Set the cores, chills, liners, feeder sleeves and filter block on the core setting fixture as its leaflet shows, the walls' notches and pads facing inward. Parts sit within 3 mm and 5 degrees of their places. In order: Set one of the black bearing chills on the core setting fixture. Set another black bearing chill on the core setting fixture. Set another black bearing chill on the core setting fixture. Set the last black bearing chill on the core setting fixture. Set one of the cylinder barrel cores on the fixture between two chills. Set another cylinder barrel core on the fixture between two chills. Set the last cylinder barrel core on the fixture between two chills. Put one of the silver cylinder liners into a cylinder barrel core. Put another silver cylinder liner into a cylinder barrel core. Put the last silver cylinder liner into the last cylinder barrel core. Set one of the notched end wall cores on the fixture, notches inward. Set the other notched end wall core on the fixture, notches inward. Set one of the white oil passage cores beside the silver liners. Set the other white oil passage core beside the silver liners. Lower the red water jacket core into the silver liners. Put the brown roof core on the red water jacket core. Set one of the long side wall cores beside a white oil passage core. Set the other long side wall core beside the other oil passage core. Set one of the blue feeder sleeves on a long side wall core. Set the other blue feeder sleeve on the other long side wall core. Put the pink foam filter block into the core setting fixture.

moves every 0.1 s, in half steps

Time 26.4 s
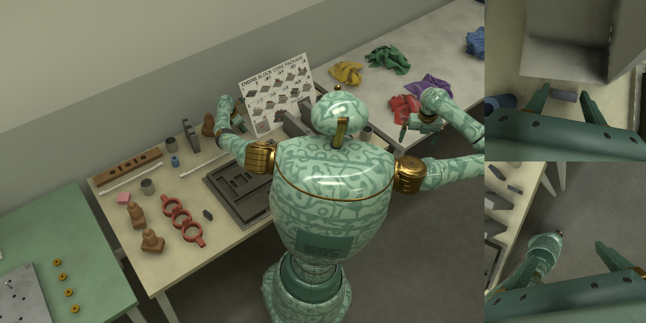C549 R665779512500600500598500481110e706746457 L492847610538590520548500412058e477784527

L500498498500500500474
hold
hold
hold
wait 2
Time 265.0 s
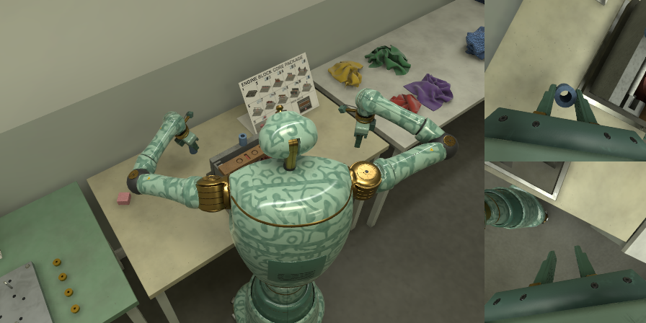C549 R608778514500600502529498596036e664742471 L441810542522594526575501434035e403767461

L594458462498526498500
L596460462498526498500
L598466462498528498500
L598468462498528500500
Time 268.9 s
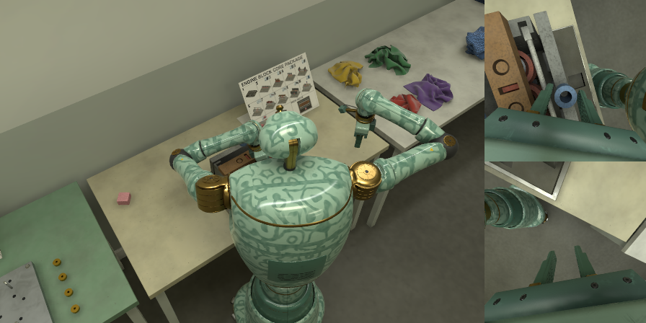C549 R608779514500600502529498596036e664742471 L521808511533594502509499400044e435776493

hold
L498486498
L496466499e499480508
L478458501500494502500e484470504
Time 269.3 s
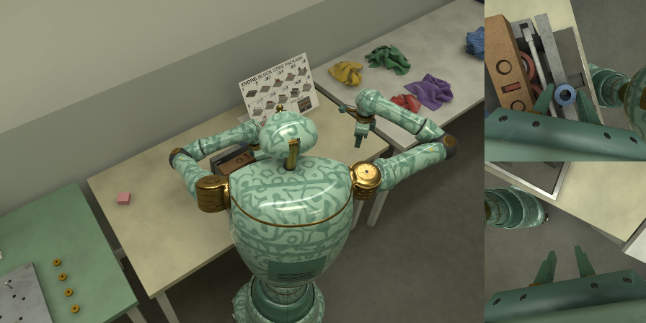C549 R608778514500600502529498596036e664742471 L520805511533594503509500400044e435774494

L446466503498486502500e460466487
L416480506497478504540e433472466
L396494505495472505540e423478447
L388504506495470505540e419484433
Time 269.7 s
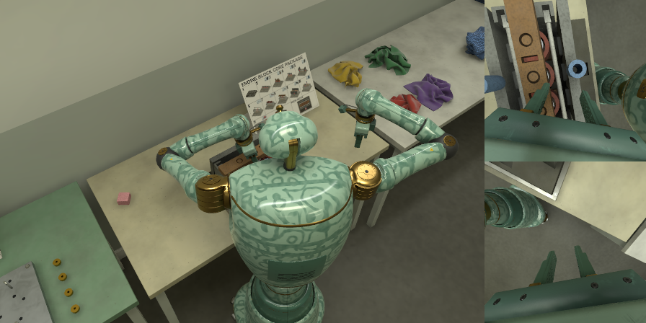C549 R608778514500600502529498596036e664742471 L504800512530595506524498403074e422768487

L386510506495470505516e424486425
L386514504497472504500
L385516502497472504500
L387518500497472504500
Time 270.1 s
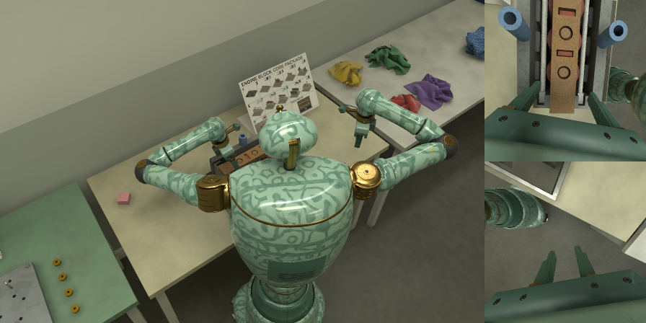C549 R608778514500600502529498596036e664741471 L480803513526596509544496410090e406765469

L387518500497472504500
L387518498499474504500
L389520498499474504500
L387522496499472504500
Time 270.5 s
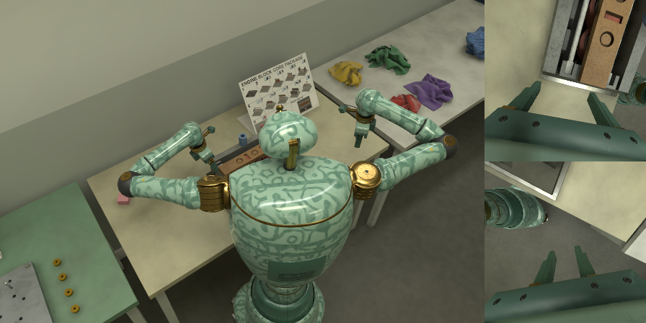C549 R608778514500600502529498596036e664741471 L456807513522597512562496421090e397759451

L388522494500472504500
L390522491500474504500
L388524490500472502500
L388524490500472502500
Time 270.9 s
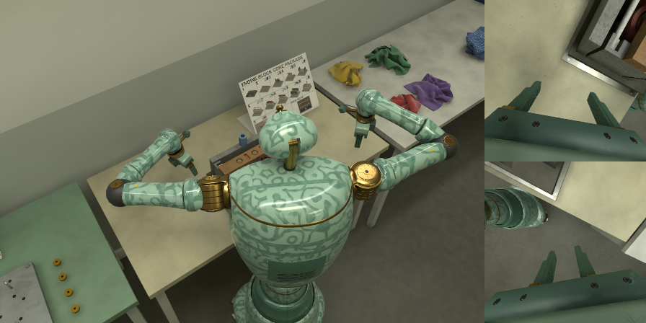C549 R608778514500600502529498596036e664741471 L432812511517597516577497436090e394751436

L388526490500472502500
L390526488500472502500
L390528488502472502500
L392530487502472502500
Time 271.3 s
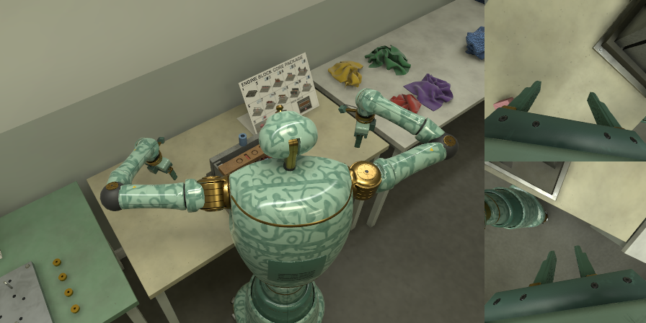C549 R608778514500600502529498596036e664741471 L411817509513597519587497451090e393745429

L393532485502472502500
L391532485502470502500
L394536487502470502500
L396538487504470501500
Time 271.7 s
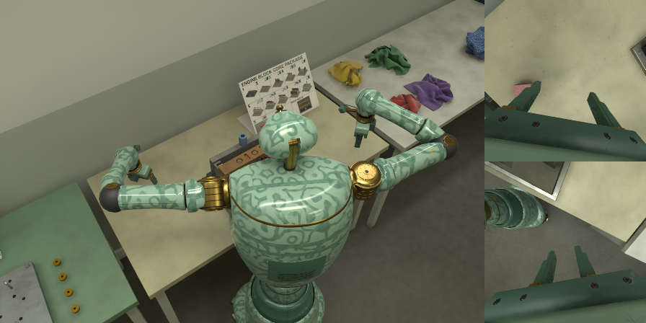C549 R608778514500600502529498596036e664741471 L385825506508597523596498474090e393745428

L398542487504470501500
L406544488504472500500
L416548488504476500500
L434548490504480501500
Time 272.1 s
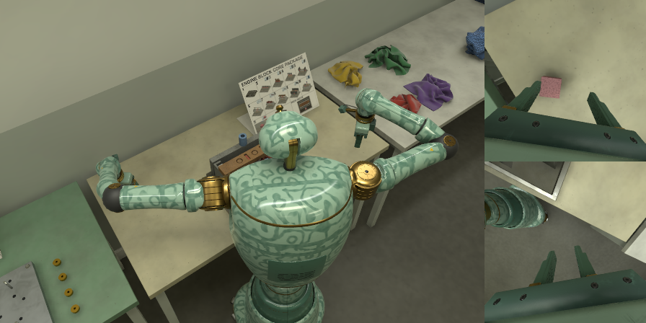C549 R608778514500600502529498596036e664741471 L364835504503596527600498494090e394750432

L459544493502486502500
L479532497
L494516501500498500500
hold
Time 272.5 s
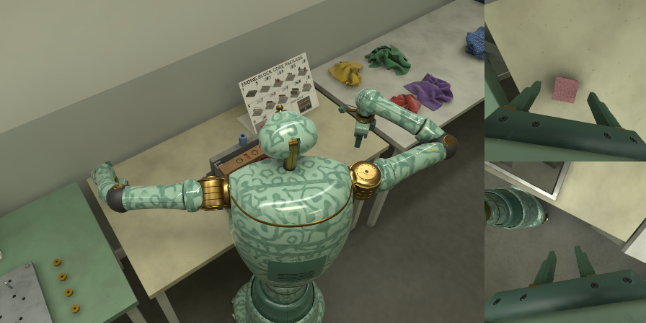C549 R608778514500600502529498596036e664741471 L357842503501596528600499500090e394755435

L502500502
hold
L502508502
L504520503
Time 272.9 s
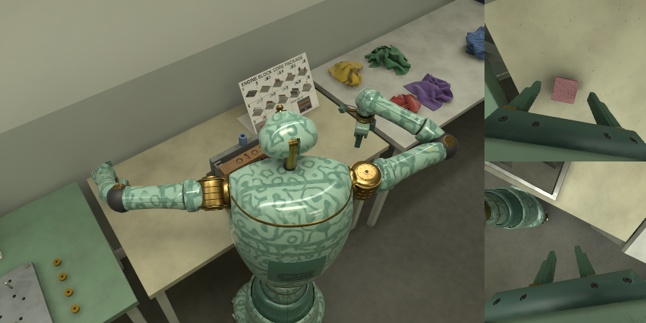C549 R608778514500600502529498596036e664741471 L358842503501596528600499500090e394756435

L502528504500502502500
L502528502
L502522500
hold
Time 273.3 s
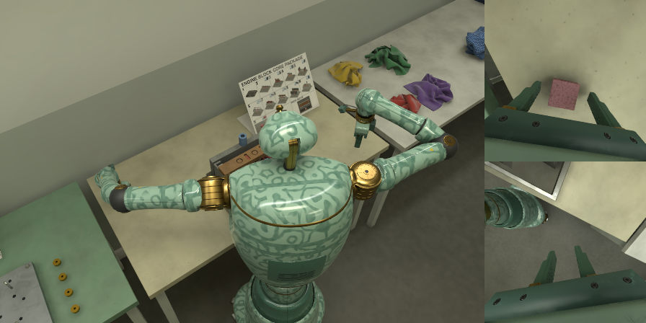C549 R608778514500600502529498596036e664741471 L358848504501596528600499499090e395760437

hold
hold
L500498500500500500460
L500500500500500500460
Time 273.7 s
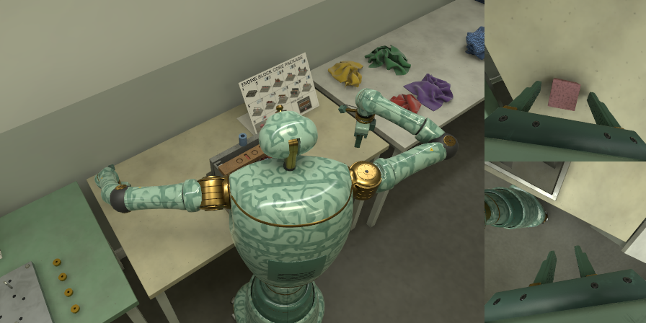C549 R608778514500600502529498596036e664741471 L358848504501596528600499499075e395760437

L500500500500500500463
hold
hold
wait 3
L502482500
